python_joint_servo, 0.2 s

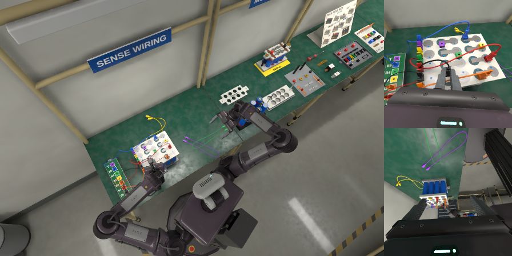R joints 32 147 -62 122 -19 68 46, 268 -420 286, 23 63 -74, -94 34 0, 110. L joints 113 25 -118 126 -41 -35 -32, 460 -36 183, 60 -40 -70, -56 -83 0, 11. Torso joints 673. Base. Camera 91 188 1560, 21 -37 -91, -78 -62 7
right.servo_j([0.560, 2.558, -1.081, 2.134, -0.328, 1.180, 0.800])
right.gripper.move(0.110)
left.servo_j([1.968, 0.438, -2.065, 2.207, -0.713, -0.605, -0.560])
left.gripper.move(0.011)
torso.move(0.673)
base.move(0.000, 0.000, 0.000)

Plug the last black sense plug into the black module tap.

right.servo_j([0.557, 2.554, -1.079, 2.132, -0.328, 1.179, 0.802])
left.servo_j([1.964, 0.437, -2.065, 2.204, -0.717, -0.595, -0.559])
left.gripper.move(0.000)
